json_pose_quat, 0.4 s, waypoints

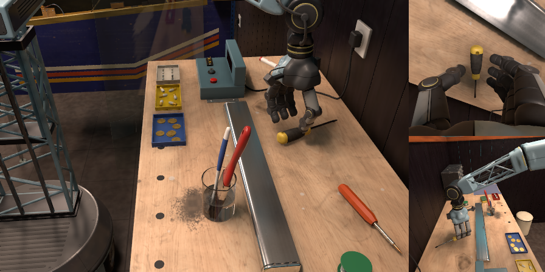R 282 919 66, 4 5 -100, -91 -42 -5, 50, tips 0 -38 176, 30 36 178, 0 35 178, -30 36 178. Camera 1087 621 610, -81 6 -59, 8 100 -1
{"arm": {"position": [0.282, 0.919, 0.066], "rotation": [0.030, -0.842, 0.538, -0.003], "gripper": 0.050, "thumb": [0.000, -0.038, 0.176], "index": [0.030, 0.036, 0.178], "middle": [0.000, 0.035, 0.178], "ring": [-0.030, 0.036, 0.178]}}

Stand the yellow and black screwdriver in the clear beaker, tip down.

{"arm": {"position": [0.281, 0.921, 0.061], "rotation": [0.033, -0.842, 0.538, 0.000], "ring": [-0.030, 0.035, 0.177]}}
